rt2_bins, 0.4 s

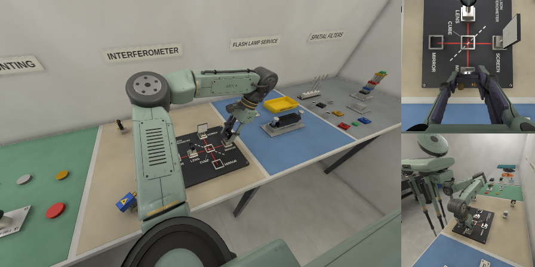R 577 -293 75, 1 35 -94, 100 1 1, 39. Base. Camera 232 -29 492, 67 -25 -70, -35 -94 0

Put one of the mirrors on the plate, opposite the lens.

0 128 128 121 128 128 128 254 128 128 128
